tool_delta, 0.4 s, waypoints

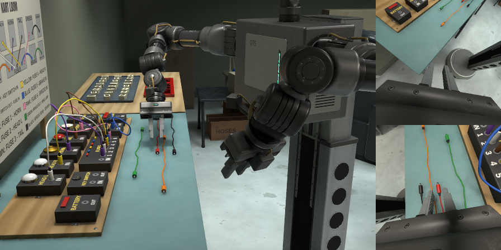R -111 482 1418, 4 77 -64, -100 0 -7, 23. L 91 356 826, -32 77 56, 86 0 50, 23. Base. Camera 536, 0 30 95, 100 1 0

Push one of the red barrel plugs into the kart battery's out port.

R490502541499500501500 L500499500 B500500500
